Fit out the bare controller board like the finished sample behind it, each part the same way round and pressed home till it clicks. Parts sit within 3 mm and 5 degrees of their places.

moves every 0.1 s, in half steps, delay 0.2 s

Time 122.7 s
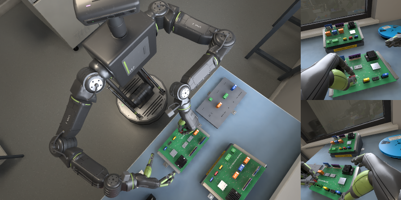C574 R500684226556553564575500434096t515488623i521606624m504606625r487607622l472604602e391674249 L523688262472588462420501560000t515461625i517445626m507456567r490459560l479460554e567649353

L465518469
L478520484
L491518495500500500500
L498510500
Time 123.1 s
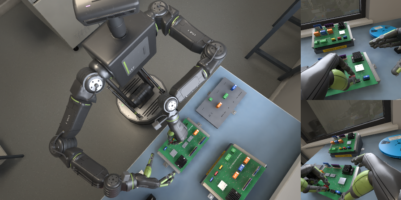C574 R500684226556553564575500434096t515488623i521606624m504606625r487607622l472604602e391674249 L511691251473588461419501559000t515461625i517445626m507456567r490459560l479460554e557651341

hold
hold
L500498504
hold
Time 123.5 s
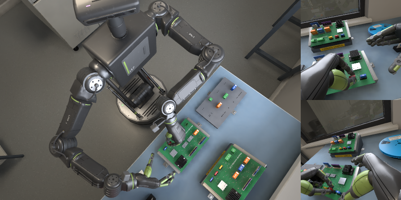C574 R500684226556553564575500434096t515488623i521606624m504606625r487607622l472604602e391674249 L510694250473588462419501559000t515461625i517445626m507456567r490459560l479460554e556652340

L500500502502502500500
L500502502504504502500
L500504502
L500506502
hold
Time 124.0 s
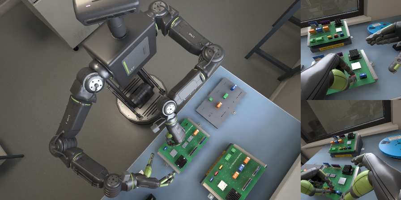C574 R500684226556553564575500434096t515488623i521606624m504606625r487607622l472604602e391674249 L510695250471589464420499561000t515461625i517445626m507456567r490459560l479460554e556652341

hold
hold
L500500504t502492497i501509496m500500501l500500501
Lt502486495i502515494m499500500r499499499l500499500
